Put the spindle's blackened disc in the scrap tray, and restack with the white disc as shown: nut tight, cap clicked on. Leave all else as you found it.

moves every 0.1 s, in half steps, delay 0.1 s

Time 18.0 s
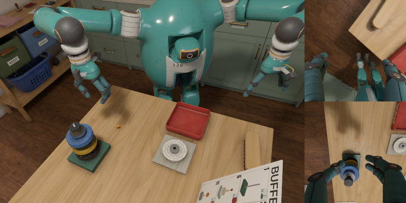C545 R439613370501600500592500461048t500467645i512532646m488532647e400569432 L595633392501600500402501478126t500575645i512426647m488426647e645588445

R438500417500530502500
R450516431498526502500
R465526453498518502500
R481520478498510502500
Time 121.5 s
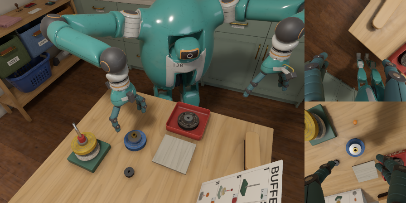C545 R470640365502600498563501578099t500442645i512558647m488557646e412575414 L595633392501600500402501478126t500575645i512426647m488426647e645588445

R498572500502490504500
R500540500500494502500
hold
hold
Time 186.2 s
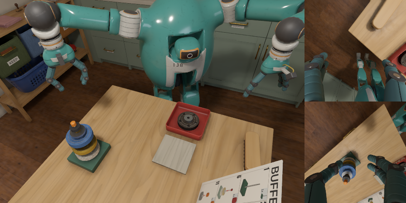C545 R422607385500600500587500549059t500461645i512537646m488537647e392571450 L595633392501600500402501478126t500575645i512426647m488426647e645588445

hold
hold
hold
hold
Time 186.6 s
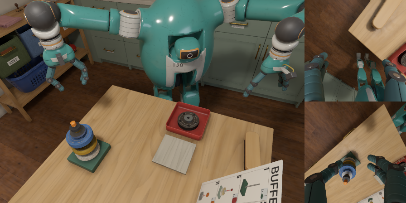C545 R421607385500600500587500549059t500461645i512537646m488537647e392571450 L595633392501600500402501478126t500575645i512426647m488426647e645588445

hold
hold
hold
hold
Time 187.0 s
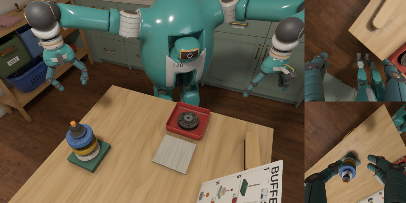C545 R421607385500600500587500549059t500461645i512537646m488537647e392571450 L595633392501600500402501478126t500575645i512426647m488426647e645587445

done
